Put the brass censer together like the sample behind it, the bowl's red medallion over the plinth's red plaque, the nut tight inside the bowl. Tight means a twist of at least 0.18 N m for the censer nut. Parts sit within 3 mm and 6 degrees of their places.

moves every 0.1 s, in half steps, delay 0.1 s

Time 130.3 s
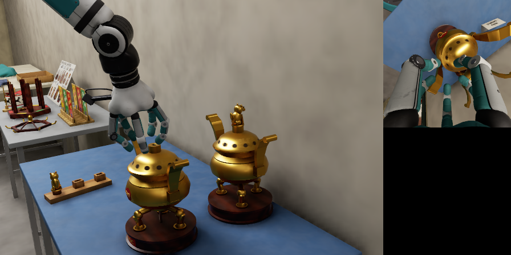C516 R463574482520595525586471543053t500465647i533489647m520528646r480528647l467489646e378447446

R423526571494494470500
R425526573499490480500
R427528575501488492500
R427528575502486500500
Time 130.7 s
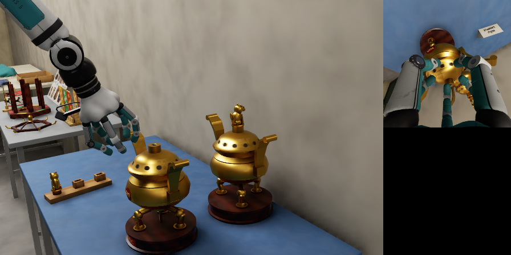C516 R449580497534591524577459548053t500465647i533489647m521528646r480528647l467489646e370445448

R427526575500486506500
R427526575499486508500
R427528575497486508500
R427530575497486508500
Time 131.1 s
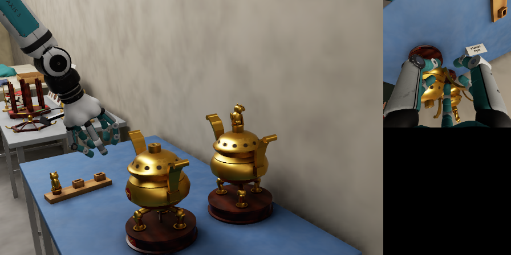C516 R433586513528592526573462556053t500465647i533489647m521528646r480528647l467489646e370446455

R425530577495486510500
R427530577491486513500
R427530577483486513500
R427530577475486512500
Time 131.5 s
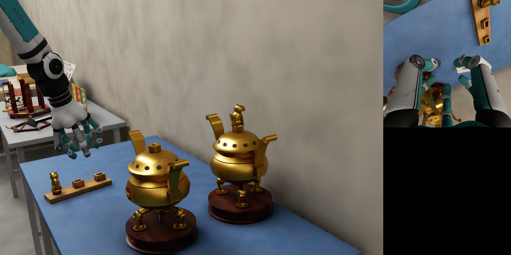C516 R416593530519596522570471566053t500465647i533489647m521528646r480528647l467489646e371449466

R427530579465488510500
R429532579454490507500
R429534577450492497500
R427534577451492491500
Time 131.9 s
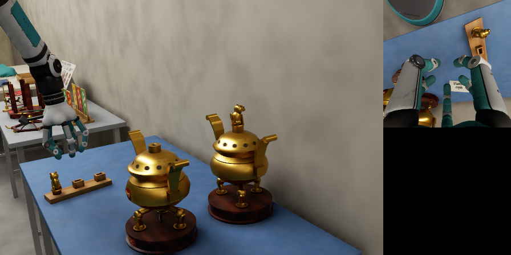C516 R400601547513599494565496576053t500465647i533489647m521528646r479528647l467489646e370458486

R425536575459492487500
R427538573467492482500
R432540567477490486500
R440542558487490489500
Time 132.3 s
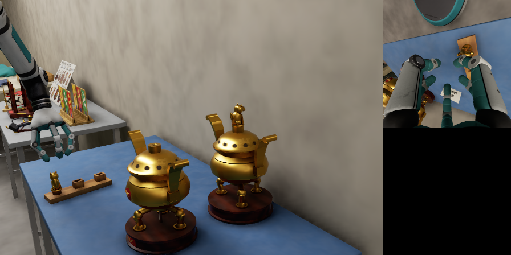C516 R382610565526590465560513579053t500465647i533489647m521528646r480528647l467489646e359483513

R461538539496494494500
R479530519500496498500
R494514506
hold
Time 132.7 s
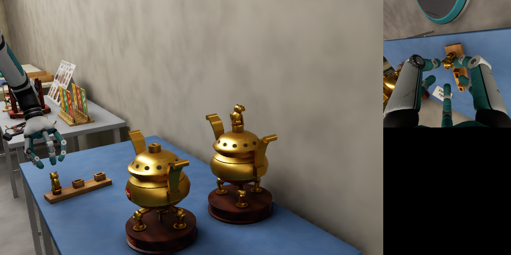C516 R376617571530588464557514581053t500465647i533489647m521528646r479528647l467489646e355492518

R500498498
hold
R500500496t500502500i498501500r501498500
R503508492t500503499i497501499m499499500r502497499l502501500
R509518487t500508497i489504496m494492497r507491496l510503497
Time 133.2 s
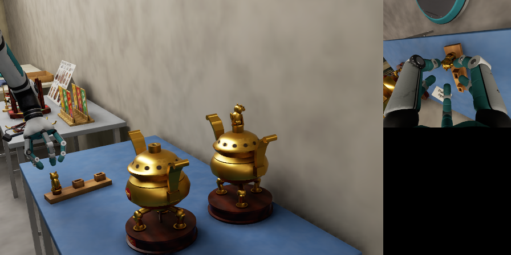C516 R376617571530588464557513581051t500467647i532490647m520528646r480527647l467489646e355492518

R513530483t500501500i499500500m499499500r500499500l501501500
R513538481500500502500t500498501i502499501m500501501r499502501l499500501
R511534481r497504502
R509524485500500500500
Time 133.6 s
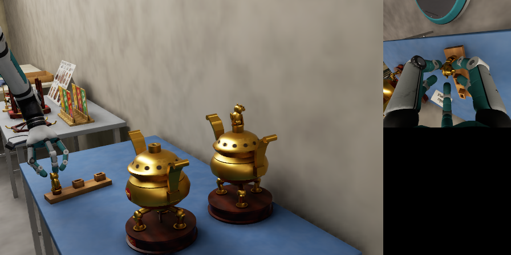C516 R379625567529588464557514581048t500468646i530490646m519526646r481526646l469490646e357495520

R505510492
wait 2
Rt500502500i499501500m499499500r501499500l501500500
Rt500505500i496502500m497496500r503496500l505501500
Rt500509500i492503500m495493500r505493500l508503500
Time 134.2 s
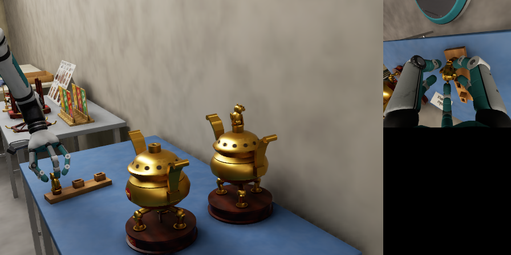C516 R380627566530588464557514581046t500469647i530490646m518525647r482525647l470490647e357496520

Rt500510500i490503500m494491500r506491500l510503500
Rt500511500i489503500m493490500r507491500l511504500
Rt500510500i489503500m493491500r507491500l511504500
Rt500504498i494502497m496495497r504495497l506502497
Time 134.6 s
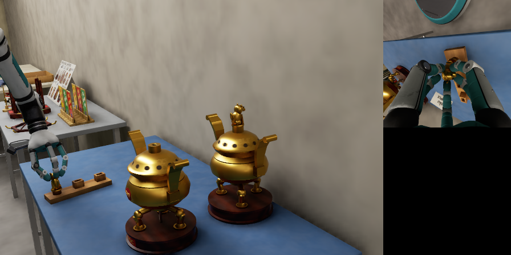C516 R380627566530588464557514581024t500481648i519493647m512517648r488516648l482494647e357496520

R500500498t500508494i489504492m493489491r507490492l511503492
Rt500514490i483507487m489482485r512483486l517505487
Rt500515491i482507488m489482487r512483487l516506489
R498494498i483507490l514505491
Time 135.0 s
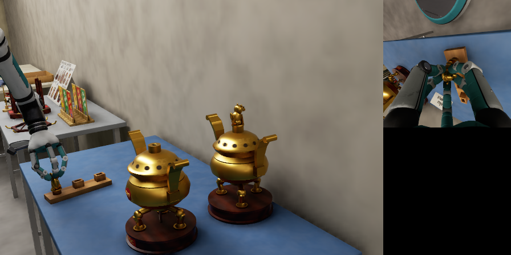C516 R380627566530588464557514581021t500482645i517494645m511515645r489515645l485495644e357496520

R498484498i484507490m489484489r511484489
R500474500
R500468500
R500468498
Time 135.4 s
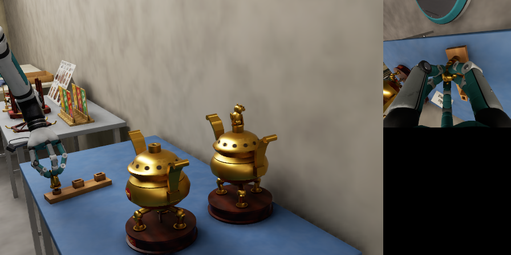C516 R380623566530588464557514581021t500482645i517494645m511515645r489515645l485495644e357493519

R500480498
hold
hold
R500496498
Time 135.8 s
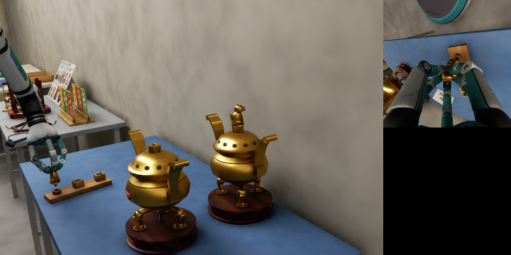C516 R380621566530588464557514581021t500482645i517494645m511515645r489515645l485495644e357492518

hold
hold
Rm489483488l513505492
R500496498
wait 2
R504482496
R509464491500496500500
R525444480500486500500
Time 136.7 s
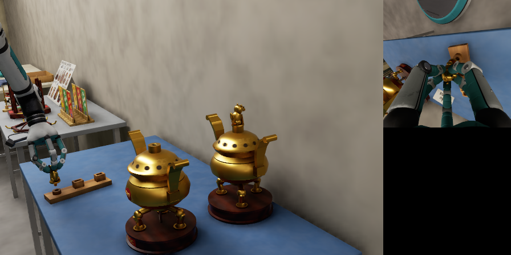C516 R380619566530588464557514581021t500482645i517494645m511515645r489515645l485495644e357491517

R542428469500472500500
R555424456498456498500
R563428448498444498500
R566434441498440498500i484508490r511483488l512505493
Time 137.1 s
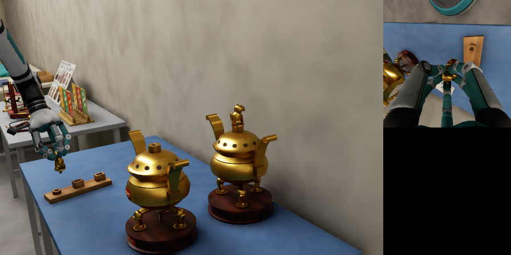C516 R389606560537588470539514591021t500482645i517494645m511515645r489515645l485495644e359476508

R570436439500438498500
R570440437500436498500
R570444435500436498500
R572448433500438498500
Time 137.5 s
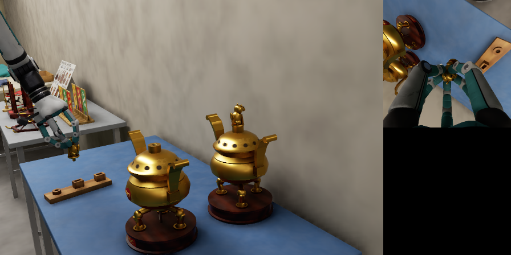C516 R407591546547588494487514598021t500482645i517494645m511515645r489515645l484495644e363456483

R572448431500440496500
R571450429500440496500
R570452431500444498500
R566456435500460498500
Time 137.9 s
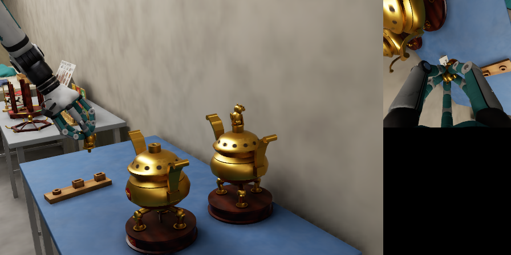C516 R421582534547587514448514584021t500482645i517494645m511515645r489515645l484495644e364448466

R560460442498476498500
R560464442498486498500
R564464440
R566464435i485508490m490482487
